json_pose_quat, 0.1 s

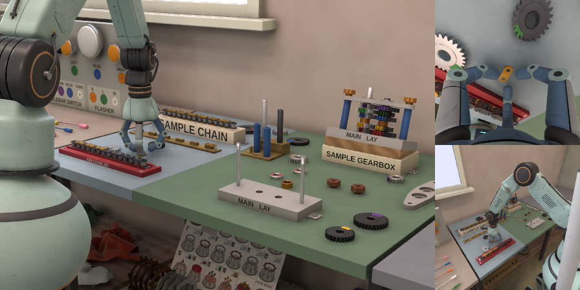R 432 185 10, 0 1 -100, 16 -99 0, 31, tips 0 -24 133, 20 11 132, -20 12 133. Base. Camera -635 -969 480, 73 62 -28, 64 -77 -1
{"arm": {"position": [0.432, 0.185, 0.010], "rotation": [0.002, -0.997, -0.082, -0.001], "gripper": 0.031, "thumb": [0.000, -0.024, 0.133], "index": [0.020, 0.011, 0.132], "middle": [-0.020, 0.012, 0.133]}, "base": [0.000, 0.000, 0.000]}

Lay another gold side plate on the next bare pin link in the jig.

{"arm": {"position": [0.432, 0.184, -0.001], "rotation": [0.003, -0.995, -0.099, 0.000], "thumb": [0.000, -0.023, 0.133], "index": [0.020, 0.012, 0.132], "middle": [-0.020, 0.012, 0.132]}}
